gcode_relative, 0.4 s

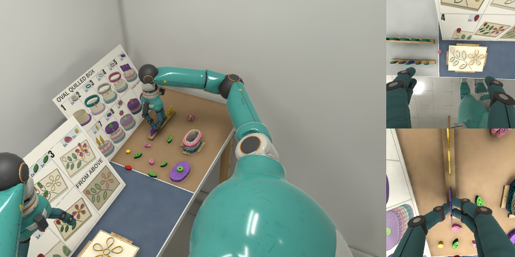R 552 -373 47, 0 -1 -100, -100 -2 0, 0, tips 0 -8 145, 12 8 147, -12 8 146. L 400 277 260, 0 0 -100, 0 -100 0, 126, tips 0 75 145, 12 -74 147, -12 -74 147. Base. Camera -52 467 915, 34 -67 -66, -89 -45 -1

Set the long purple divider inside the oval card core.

T1 G91 G1 X-0.1 Y-0.1 Z11.0
T1 M100 (thumb) 0.0 4.7 -2.2
T1 M100 (index) 0.0 -4.4 -1.5
T1 M100 (middle) 0.0 -4.6 -1.8
